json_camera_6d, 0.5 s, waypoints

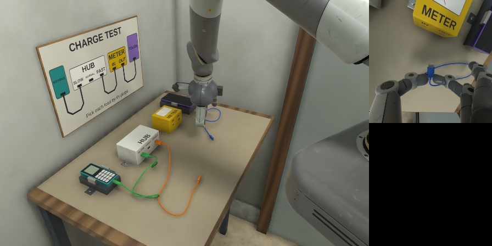R 67 -14 1006, 5 71 70, 20 -69 69, 8, tips 0 -16 158, 30 98 174, 0 15 161, -30 98 174. Base. Camera 591, 0 -84 -54
{"arm": {"position": [0.067, -0.014, 1.006], "rotation": [-0.979, -0.106, 0.173, 0.198, -0.693, 0.694], "gripper": 0.008, "thumb": [0.000, -0.016, 0.158], "index": [0.030, 0.098, 0.174], "middle": [0.000, 0.015, 0.161], "ring": [-0.030, 0.098, 0.174]}, "base": [0.000, 0.000, 0.000]}

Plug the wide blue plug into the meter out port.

{"arm": {"position": [0.021, -0.004, 1.040], "rotation": [-0.887, -0.246, 0.390, 0.448, -0.660, 0.603], "gripper": 0.000, "thumb": [0.000, 0.001, 0.147], "index": [0.030, 0.096, 0.175], "middle": [0.000, -0.013, 0.141], "ring": [-0.030, 0.094, 0.176]}, "base": [0.000, 0.000, 0.000]}
